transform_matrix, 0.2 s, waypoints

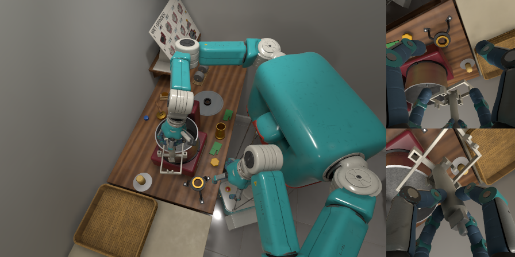R 491 -44 1208, 30 8 -95, 92 -31 26, 19, tips 0 -15 121, 17 0 121, 0 17 121, -15 0 121. L 332 151 1219, 24 -11 -96, 18 98 -7, 79, tips 0 47 123, 46 0 123, 0 -46 123, -46 0 123. Base. Camera 462 326 1885, -8 -52 -85, -97 25 -5
right matrix: 0.272 0.916 0.295 0.491 0.949 -0.307 0.076 -0.044 0.160 0.259 -0.952 1.208; gripper: 0.019; thumb: 0.000 -0.015 0.121; index: 0.017 0.000 0.121; middle: 0.000 0.017 0.121; ring: -0.015 0.000 0.121
left matrix: -0.952 0.182 0.245 0.332 0.159 0.981 -0.112 0.151 -0.261 -0.068 -0.963 1.219; gripper: 0.079; thumb: 0.000 0.047 0.123; index: 0.046 0.000 0.123; middle: 0.000 -0.046 0.123; ring: -0.046 0.000 0.123
base: 0.000 0.000 0.000

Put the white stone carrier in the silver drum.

right matrix: 0.272 0.916 0.296 0.489 0.949 -0.307 0.076 -0.045 0.160 0.260 -0.952 1.209; gripper: 0.004; thumb: 0.000 0.012 0.099; index: -0.023 0.001 0.084; middle: 0.001 -0.023 0.083; ring: 0.022 0.001 0.089
left matrix: -0.952 0.183 0.245 0.331 0.159 0.981 -0.112 0.150 -0.261 -0.067 -0.963 1.219; thumb: 0.000 0.046 0.124
base: 0.000 0.003 -0.061
